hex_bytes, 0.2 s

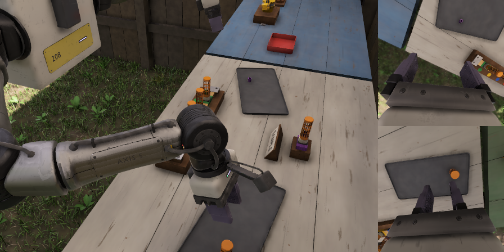R 69 499 374, 29 95 -14, -44 0 -90, 38. L 95 423 1100, 31 95 0, -2 1 -100, 94. Camera 628, 0 63 78, 100 0 0

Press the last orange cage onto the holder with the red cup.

89593D9147DD80D88099B80080080080080080000B
